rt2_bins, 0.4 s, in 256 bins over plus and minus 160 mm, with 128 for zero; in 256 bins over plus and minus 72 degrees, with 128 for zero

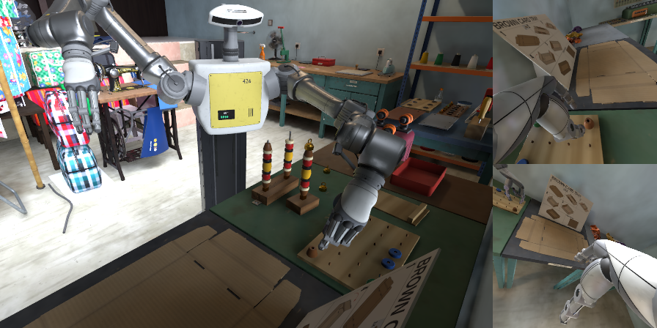R 424 -473 1079, 0 0 -100, 100 0 0, 104, tips 9 -10 133, 25 112 135, 7 113 135, -11 113 131. L 790 -12 871, -23 -27 -93, -75 66 0, 22, tips 14 -24 134, 16 -78 136, 7 -47 80, -11 -44 71. Base. Camera 1205 -360 1305, -84 31 -44, 34 94 1

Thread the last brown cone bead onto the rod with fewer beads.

0 128 128 128 128 128 128 0 128 128 128 128 128 128 128 128 128 128 128 128 120 119 115 128 128 128 200 128 128 128 128 128 128 128 128 128 128 128 128 128 128 128
